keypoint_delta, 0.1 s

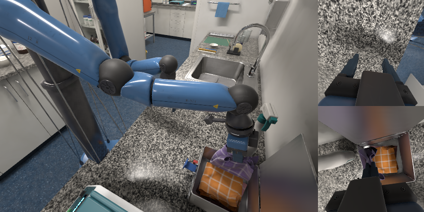R 259 436 246, 27 95 -14, -49 1 -87, 4. L 43 489 553, 2 100 0, -87 1 50, 71. Base. Camera 580, 0 66 75, 100 -1 0

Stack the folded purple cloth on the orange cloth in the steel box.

R485522477498499496503499504 L499500500 B500500500
